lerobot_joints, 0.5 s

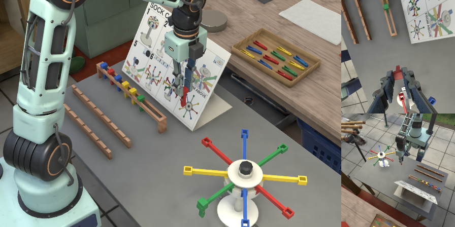R joints -27 19 -21 105 8 58 -90, 476 81 280, -1 0 -100, 100 7 -1, 20. Torso joints 393. Base. Camera -121 -688 1152, 41 57 -71, 82 -58 0
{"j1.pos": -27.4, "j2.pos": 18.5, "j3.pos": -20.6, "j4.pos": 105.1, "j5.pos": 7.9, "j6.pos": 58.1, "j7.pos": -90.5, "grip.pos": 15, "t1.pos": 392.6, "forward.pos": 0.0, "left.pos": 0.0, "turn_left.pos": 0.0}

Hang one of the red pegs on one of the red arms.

{"j1.pos": -16.4, "j2.pos": 17.6, "j3.pos": -25.8, "j4.pos": 104.5, "j5.pos": 8.9, "j6.pos": 60.3, "j7.pos": -106.8, "grip.pos": 0, "t1.pos": 392.8, "forward.pos": 0.0, "left.pos": 0.1, "turn_left.pos": 0.0}
